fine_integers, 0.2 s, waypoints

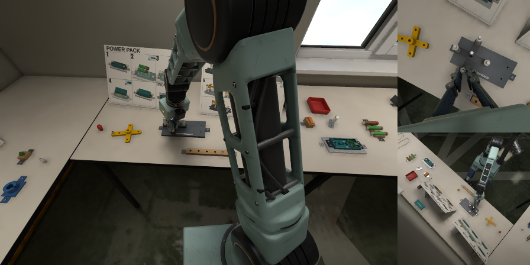R 513 213 879, 24 16 -96, 56 -83 0, 13. Base. Camera -3 130 1428, 65 -4 -76, -6 -100 0
51260,21338,87913,-28937,-8761,-4261,1340,0,0,0

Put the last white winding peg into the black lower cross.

51258,21326,87925,-28938,-8763,-4254,2761,7,-16,-1
